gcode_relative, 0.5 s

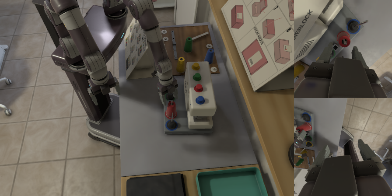R 275 -329 377, 0 0 -100, -64 -76 0, 94. L 490 -110 158, 23 -15 -96, -58 -82 -1, 63. Base. Camera 696 -778 1226, -25 49 -83, 92 39 -5

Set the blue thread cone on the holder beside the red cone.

T1 G91 G1 X-0.3 Y0.2 Z0.1
T2 G91 G1 X-34.0 Y89.6 Z56.3 A-0.9 B-1.2 C7.5 S63.1
